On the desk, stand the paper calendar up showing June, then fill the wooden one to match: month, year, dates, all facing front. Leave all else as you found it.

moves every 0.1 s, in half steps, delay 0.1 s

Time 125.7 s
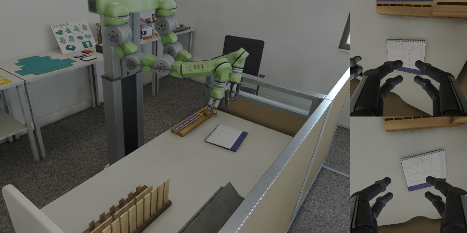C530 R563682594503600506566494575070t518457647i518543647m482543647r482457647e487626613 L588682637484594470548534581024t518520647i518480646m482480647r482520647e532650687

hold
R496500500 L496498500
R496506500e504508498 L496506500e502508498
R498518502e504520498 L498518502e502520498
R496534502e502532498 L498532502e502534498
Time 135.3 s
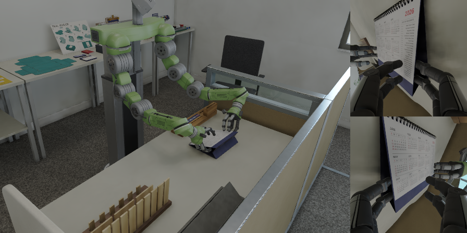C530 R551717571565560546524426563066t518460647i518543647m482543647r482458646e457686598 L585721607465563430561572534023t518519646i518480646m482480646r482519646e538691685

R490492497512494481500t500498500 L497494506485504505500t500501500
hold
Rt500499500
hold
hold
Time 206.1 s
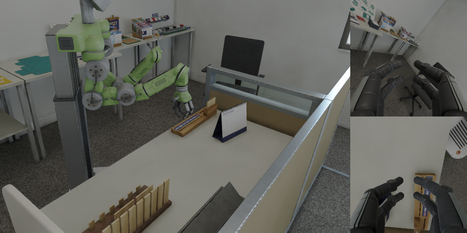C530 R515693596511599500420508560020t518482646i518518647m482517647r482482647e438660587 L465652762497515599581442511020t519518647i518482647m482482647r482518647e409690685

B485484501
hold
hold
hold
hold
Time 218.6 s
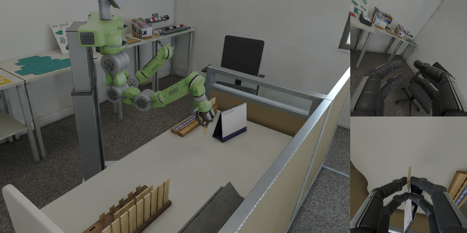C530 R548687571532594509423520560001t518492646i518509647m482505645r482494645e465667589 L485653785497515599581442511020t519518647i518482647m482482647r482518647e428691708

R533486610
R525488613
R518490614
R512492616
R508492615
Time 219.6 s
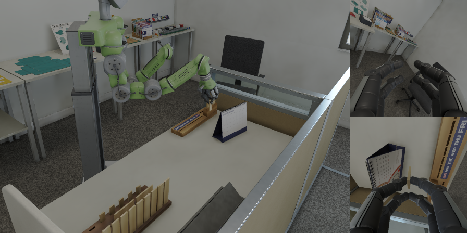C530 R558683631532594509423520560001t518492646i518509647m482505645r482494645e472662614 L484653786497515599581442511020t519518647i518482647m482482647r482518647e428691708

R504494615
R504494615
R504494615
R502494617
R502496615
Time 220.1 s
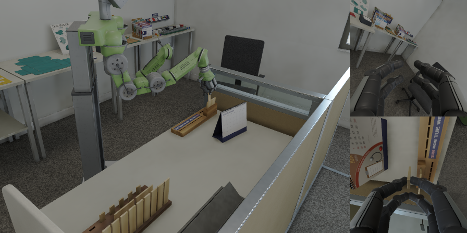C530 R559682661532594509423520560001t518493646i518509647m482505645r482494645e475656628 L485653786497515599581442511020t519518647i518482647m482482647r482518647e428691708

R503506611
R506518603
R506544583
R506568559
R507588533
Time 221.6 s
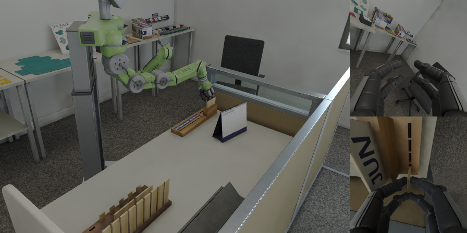C530 R563712695532594510423520560001t518493646i518509647m482505645r482494645e479659645 L484653786497515599581442511020t519518647i518482647m482482647r482518647e428691708

hold
hold
R496496496
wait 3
R498502496502498500500
R499504494504498502500
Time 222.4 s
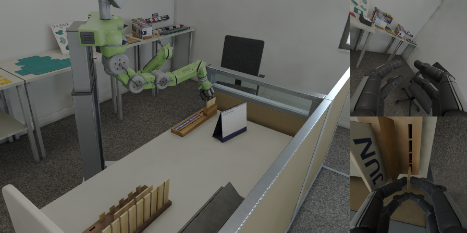C530 R562712695532594510423520560001t518493646i518509647m482505645r482494645e479660644 L484653786497515599581442511020t519518647i518482647m482482647r482518647e428691708

R497506492
R497506494
R496506496502500500500
R498504498
R498506498
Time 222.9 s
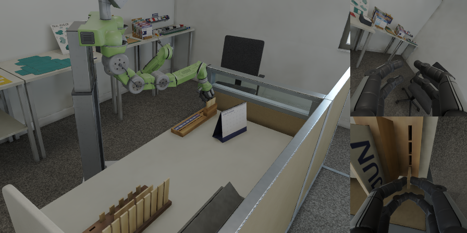C530 R562714694531594512422518560001t518493646i518509647m482505645r482494645e479661643 L484653786497515599581442511020t519518647i518482647m482482647r482518647e428691708

R500506498502500502500
R502506496504500504500
R503506494504500504500
R501508494505500507500
R500506496505500507500
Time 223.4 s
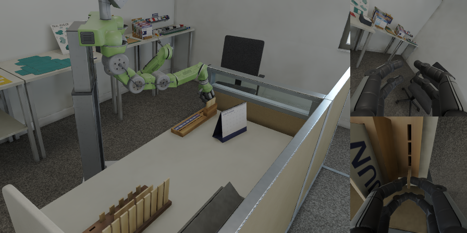C530 R563716694529595514422515560001t518493646i518509647m482505645r482494645e480661643 L484653786497515599581442511020t519518647i518482647m482482647r482518647e428691708

R502504496504500504500
Re506504499
R498500498502500500500e504508500 Le500496500
R498498498
hold
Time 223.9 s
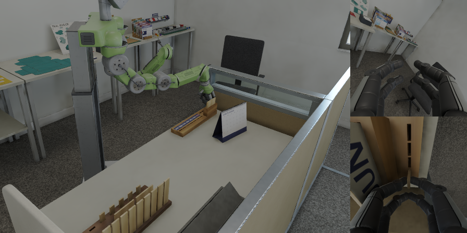C530 R563718693525595516421511560001t518493646i518509647m482505645r482494645e482661642 L485653786497515599581442511020t519518647i518482647m482482647r482518647e428691708

R496498496498500498500t500509496i500487495m500489495r500511495
R496498498495500493500t500503499i500496499m500497499r500503499
R496500500491500489500t500499500i500501500m500501500r500499500
R494498503489500485500t500499500m500501500r500499500
R492492503489500485500t500498499i500502499m500502499r500498499
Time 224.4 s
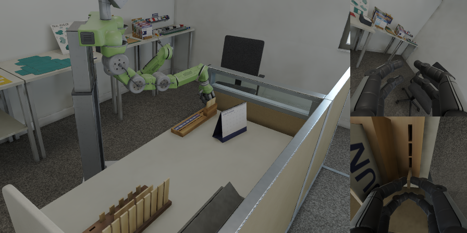C530 R563717693529595513422516560003t518491647i518510647m482506646r482493646e480662642 L484653786497515599581442511020t519518647i518482647m482482647r482518647e427691708

R490484503491500487500t500498499i500502499m500502499r500498499
R487472507493500491500t500494500i500506500m500507500r500494500
R481464512t500493500i500507500m500510501r500492501
R475458508498500498500t500494500i500505500r500492501
R467464472t500497500r500495501
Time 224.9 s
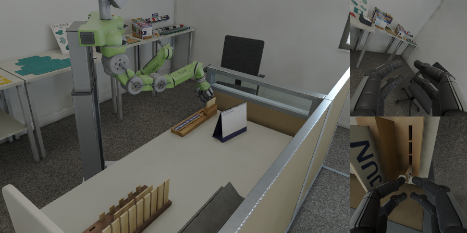C530 R561712695538592507424527558015t518485646i518516647m482512646r482487646e476664645 L484653786497515599581442511020t519518647i518482647m482482647r482518647e427691708

R463472434502500500500
R461482412m500501500
R457490405r500499500
R457496405
R457496407502500500500
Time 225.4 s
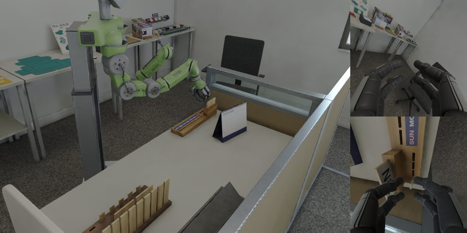C530 R552706680539592508424527559020t518482646i518518646m482518646r482483646e466672634 L484653786497515599581442511020t519518647i518482647m482482647r482518647e428691708

R457496407
R457496405
R457496405500500502500
R457496405
R457498405502500500500
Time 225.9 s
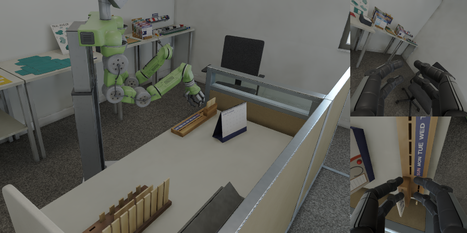C530 R541705657539592509424527559020t518482646i518518646m482518646r482482646e453679620 L484653786497515599581442511020t519518647i518482647m482482647r482518647e428691708

R461498414
R475498447
hold
hold
hold
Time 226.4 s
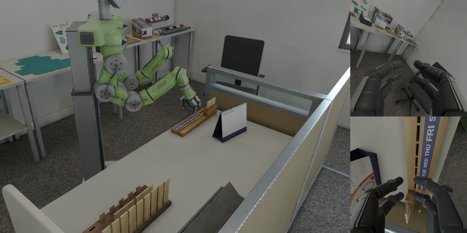C530 R534704640539591510424526559020t518482646i518518646m482518646r482482646e444681612 L484653785497515599581442511020t519518647i518482647m482482647r482518647e428691708

hold
hold
hold
B494495500
B483486501
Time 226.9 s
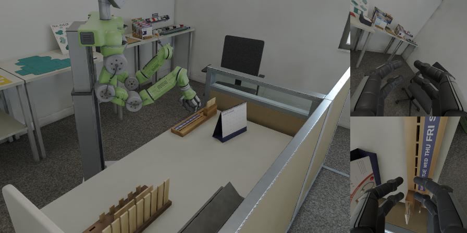C530 R534704641539592510424526559020t518482646i518518646m482518646r482482646e444681612 L484653786497515599581442511020t519518647i518482647m482482647r482518647e428691708

B471476502
B465471502
B466472502
B475480501
B488491501
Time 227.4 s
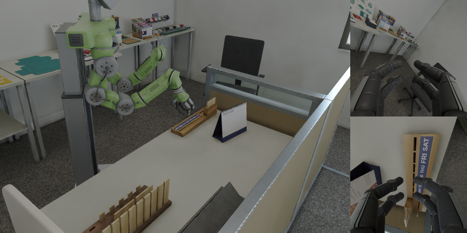C530 R521704628539591510424526559020t518482646i518518646m482518646r482482646e432681599 L471652772496515599580442511020t519518647i518482647m482482647r482518647e415691695

R511506511
hold
hold
hold
hold
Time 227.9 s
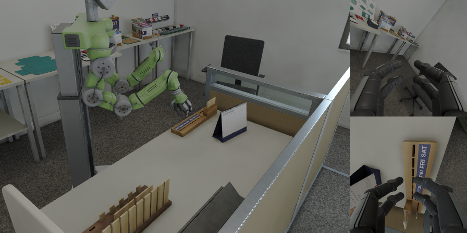C530 R521705627539592510423526558020t518482646i518518646m482518646r482482646e430681597 L470654772496515599581442512020t519518647i518482647m482482647r482518647e413691693

hold
hold
hold
hold
hold
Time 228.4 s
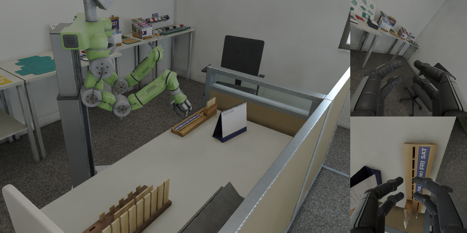C530 R520704626539592510423526559020t518482646i518518646m482518646r482482646e430681597 L469653771496515599581442512020t519518647i518482647m482482647r482518647e413691692

R508492457
R523486414
R531490391502500500500
R533498389
R531504389
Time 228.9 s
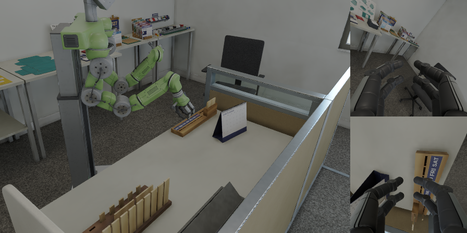C530 R524703612539592511423525559020t518482646i518518646m482518646r482482646e432681594 L469653771496515599581442512020t519518647i518482647m482482647r482518647e413691693

R531504391500500498500
R529502390
R527502390500500498500
R524504388
R518502387502500498500
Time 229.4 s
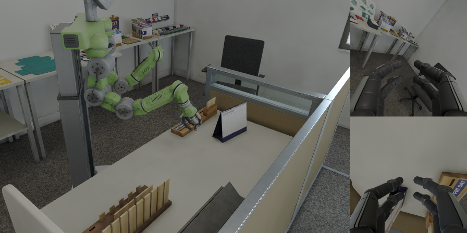C530 R532704584539591512423525559020t518482646i518518646m482518646r482482646e439679586 L469653771496515599581442512020t519518647i518482647m482482647r482518647e413691693

R508502386
R497502387
R485504388
R473504389500500500500
R463504394502500500500
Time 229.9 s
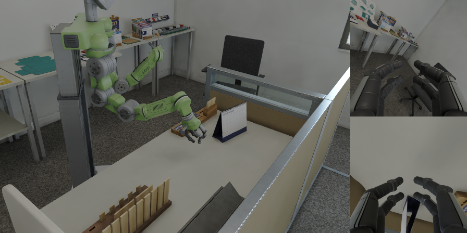C530 R534705554539591514423524559020t518482646i518518646m482518646r482482646e444677575 L469653770496515599581442512020t519518647i518482647m482482647r482518647e413691693

R452504397
R444504402
R435504405500502500500
R429502410
R424502416502500500500
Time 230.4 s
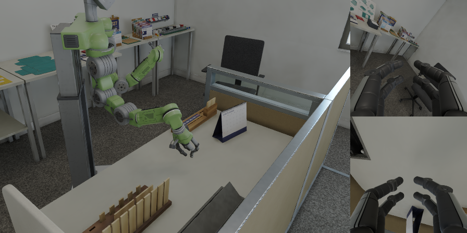C530 R522707527539591516423523559020t518482646i518518646m482518646r482482646e441676564 L469653770496515599581442512020t519518647i518482647m482482647r482518647e413691693

R420502419
R415504423
R413504425500500500500
R413504427
R413504427502500500500
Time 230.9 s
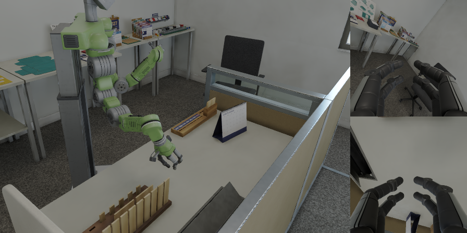C530 R501708506540590517423523559020t518482646i518518646m482518646r482482646e434674555 L469653770496515599581442512020t519518647i518482647m482482647r482518647e413691693

R413504427
R413502427
R411502427500500500500
R411502427
R411502427502500500500
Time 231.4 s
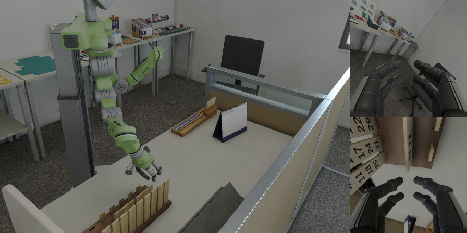C530 R479709486540590519423522559020t518482646i518518646m482518646r482482646e427671545 L469653770496515599581442512020t519518647i518482647m482482647r482518647e413691693

R413502427
R413504427
R413504429500500500500
R419504431
R431510443
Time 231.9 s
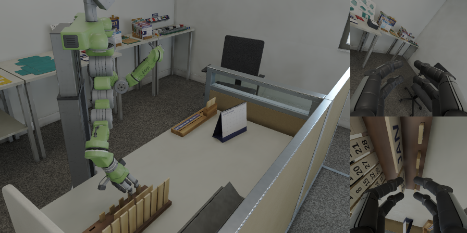C530 R457711467540589521422521560020t518482646i518518646m482518646r482482646e419664529 L469653770496515599581442512020t519518647i518482647m482482647r482518647e413691693

R446516456
R466516474
R483508486
hold
R498498500
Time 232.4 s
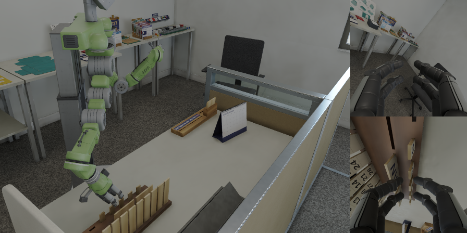C530 R445714456540589521423521560020t518482646i518518646m482518646r482482646e414660520 L469653770496515599581442512020t519518647i518482647m482482647r482518647e413691693

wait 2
R498498502
hold
R498498504
R497498506
hold
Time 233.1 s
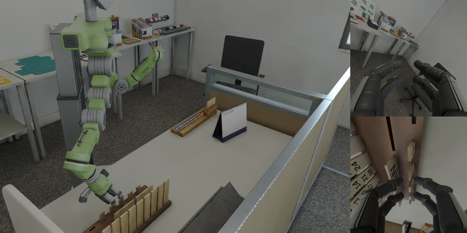C530 R445714456540589520423521560020t518482646i518518646m482518646r482482646e414660521 L469653770496515599581442512020t519518647i518482647m482482647r482518647e413691693

hold
hold
R500506502t500505500i500495500m500496500r500505500e500508496 Le500498500
R500516502e500516496 Le500496500
R498520502t500505500m500496500
R498516502500500500500t500505500i500495500m500495500r500505500
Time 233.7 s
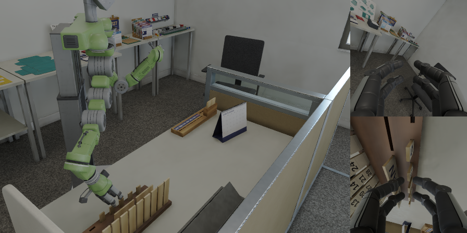C530 R445716457540589521423521560013t518486646i518515647m482515646r482485647e414662521 L469653770496515599581442512020t519518647i518482647m482482647r482518647e413690693

R498510502t500505500i500495500r500505500
Rt500505500i500495500m500495500r500505500
Rt500505500i500495500m500495500r500505500
Rt500499500i500500499m500495500r500505500
Ri500500499m500495500r500504500
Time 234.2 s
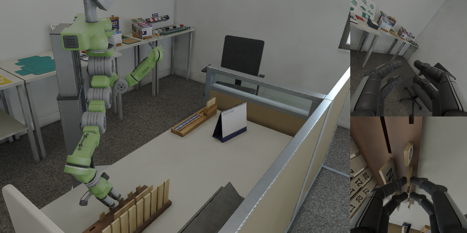C530 R444719457540589521422521560003t518491647i518511647m482509647r482492647e414664521 L469653770496515599581442512020t519518647i518482647m482482647r482518647e413690693

Rt500505498i500493497m500496498r500504498
Rt500511496i500486495m500490495r500510495
Rt500515494i500480492m500484491r500517491
Ri500480491m500484491r500517491
R498492502
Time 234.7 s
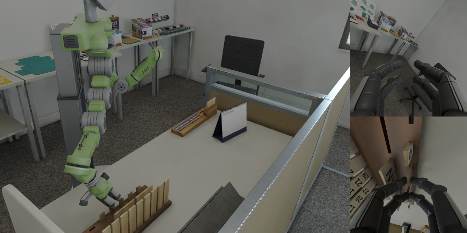C530 R444719457540589521422521560001t518493647i518510647m482506646r482495646e414664521 L469653770496515599581442512020t519518647i518482647m482482647r482518647e413690693

R498484502
R498476502
R495470506e498498500 Le500498500
R478466522
R459466544
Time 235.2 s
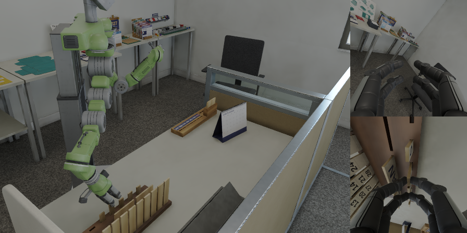C530 R444715457540589521422521560001t518493647i518509647m482506645r482495646e414663521 L469653770496515599581442512020t519518647i518482647m482482647r482518647e413690693

R465466569
R487466583
R527472585
R560480583
R578486578
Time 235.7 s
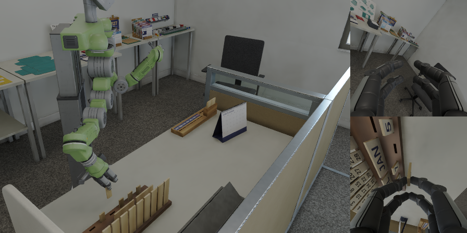C530 R440707473540590519423522560001t518493647i518509647m482506645r482495646e412666536 L469653770496515599581442512020t519518647i518482647m482482647r482518647e413690692

R585488577
R587488577
R587486577
R587486577
R585486575
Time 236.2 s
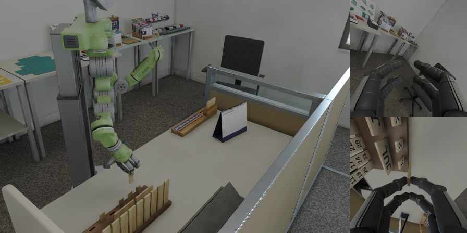C530 R462703493540590520423521560001t518493647i518509647m482506645r482495646e419669552 L469653770496515599581442512020t519518647i518482647m482482647r482518647e413690692

R585488575
R585486575
R585486575
R583486575
R583486575
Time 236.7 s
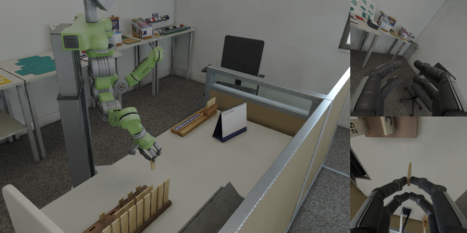C530 R484700512540590520422521560001t518493647i518509647m482506645r482495646e424671563 L469653770496515599581442512020t519518647i518482647m482482647r482518647e413690692

R581488577
R580488579
R578488578
R574488582
R572490586
